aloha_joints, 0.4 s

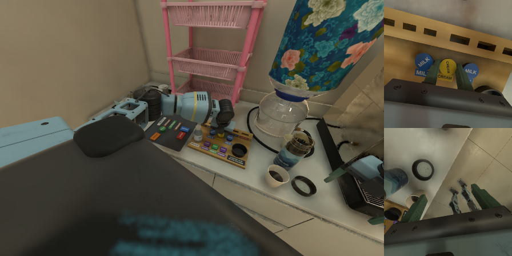R joints 89 43 -77 102 86 -98 92, 450 -216 162, 0 0 -100, -56 -83 0, 100. L joints 84 36 -91 82 66 -73 63, 563 234 34, 27 6 -96, 21 -98 -1, 35. Torso joints 519. Base. Head 39 43. Camera 73 52 549, 57 45 -68, 62 -78 0
[1.458, 0.625, -1.587, 1.434, 1.151, -1.266, 1.097, 0.32, 1.548, 0.754, -1.351, 1.783, 1.496, -1.710, 1.608, 0.91, 0.519, 0.000, 0.000, 0.000, 0.672, 0.753]

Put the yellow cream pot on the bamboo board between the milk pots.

[1.457, 0.625, -1.586, 1.434, 1.151, -1.266, 1.097, 0.39, 1.548, 0.754, -1.351, 1.783, 1.495, -1.710, 1.608, 0.91, 0.519, 0.000, 0.000, 0.000, 0.671, 0.753]
